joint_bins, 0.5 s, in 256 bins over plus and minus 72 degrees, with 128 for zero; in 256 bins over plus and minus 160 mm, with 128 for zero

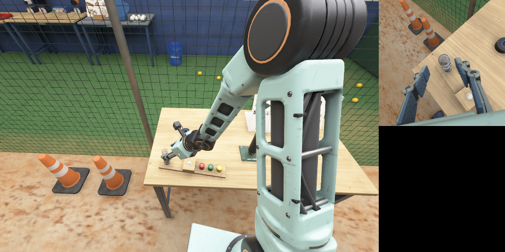R joints -18 30 13 136 129 23 11, 379 324 162, 22 57 -79, 94 -35 1, 62. Torso joints 441. Base. Camera -2 151 777, 66 14 -74, 21 -98 0

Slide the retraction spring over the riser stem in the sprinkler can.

121 139 124 118 135 129 123 114 128 128 128 128
